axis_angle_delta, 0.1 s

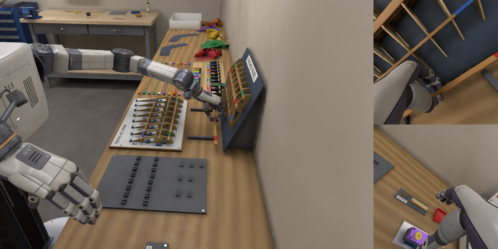R 450 -396 263, 0 -1 -100, 100 0 0, 96, tips 15 -12 123, 21 106 124, 4 106 125, -13 107 122, -28 104 102. L 745 309 35, 18 0 -98, -98 -2 -18, 7, tips 15 -36 125, 24 -59 125, 6 -59 125, -10 -41 58, -21 -40 53. Base. Camera 691 -707 646, -6 84 -54, 100 7 1

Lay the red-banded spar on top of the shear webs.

right position: 0.0 0.0 0.0
left position: -0.9 0.1 2.5; gripper: 0.0; thumb: 0.2 -1.4 -0.6; index: -0.1 0.7 -0.2; middle: -0.1 0.7 -0.3; ring: 0.0 -0.1 -0.2; little: 0.0 -0.1 -0.1
base: 0.0 0.0 0.0
